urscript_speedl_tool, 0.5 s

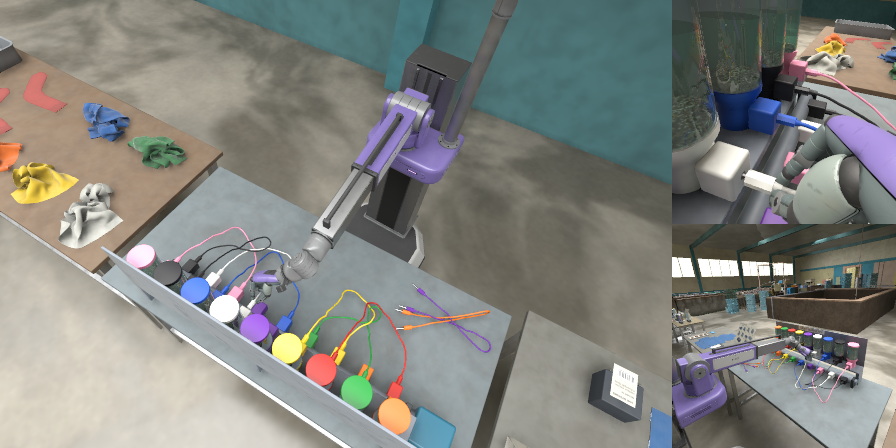R -194 1156 476, -28 84 -46, -86 -1 50, 0, tips 13 43 121, 16 60 122, 7 35 77, -8 28 66, -17 31 58. Base. Camera 1309, 5 83 56, 100 -6 0

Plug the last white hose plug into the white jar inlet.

speedl(in_tool([0.016, 0.004, 0.008, 0.00, 0.00, 0.00]), a=5)
rq_move(253)
set_thumb([0.000, 0.000, 0.000])
set_index([0.000, 0.000, 0.000])
set_middle([-0.001, 0.000, -0.006])
set_ring([0.000, 0.001, -0.003])
set_little([-0.001, 0.000, -0.002])
set_base([0.000, 0.000, 0.000])
